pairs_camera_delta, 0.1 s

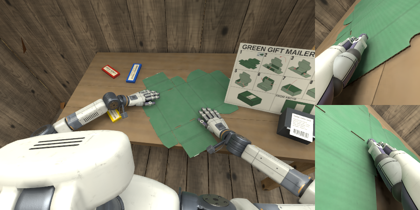R 262 125 853, -1 30 95, -33 -90 28, 30, tips 55 104 74, 27 144 97, 4 154 102, -18 145 97, -40 123 85. L -69 14 971, 35 43 83, -81 58 4, 30, tips 55 -104 74, 27 -144 97, 3 -154 102, -18 -145 97, -40 -123 85. Base. Camera 1533, -10 -60 -80

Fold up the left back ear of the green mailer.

R: position x=+7 y=+11 z=+10 rotation rx=-4.3 ry=+0.0 rz=-1.4 grip=-15 thumb thumb_x=+0 thumb_y=+1 thumb_z=+0 index index_x=+0 index_y=-2 index_z=+3 middle middle_x=+1 middle_y=-22 middle_z=+18 ring ring_x=+0 ring_y=-2 ring_z=+2 little little_x=+0 little_y=+0 little_z=+0 | L: position x=-4 y=+18 z=+5 rotation rx=-2.5 ry=-3.2 rz=+0.2 grip=-15 thumb thumb_x=+0 thumb_y=+0 thumb_z=+0 index index_x=+0 index_y=+3 index_z=+4 middle middle_x=+1 middle_y=+19 middle_z=+16 ring ring_x=+0 ring_y=+0 ring_z=+0 little little_x=+0 little_y=+0 little_z=+0 | base forward=+0 left=+0 turn_left=+0.0
